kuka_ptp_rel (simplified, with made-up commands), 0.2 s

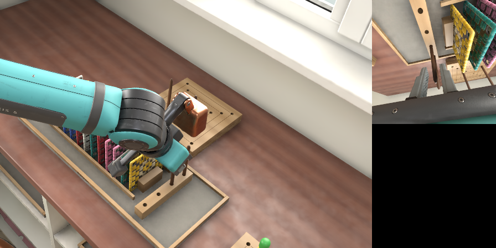R joints 50 -10 118 25 52 -54, 478 -387 912, 49 -8 -87, 15 99 0, 24. Camera -34 -667 1593, 64 33 -70, 55 -83 11

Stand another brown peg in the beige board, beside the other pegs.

PTP_REL {A1 -0.13, A2 -0.06, A3 -0.02, A4 -0.34, A5 -0.09, A6 0.81}
GRIP(0.4)
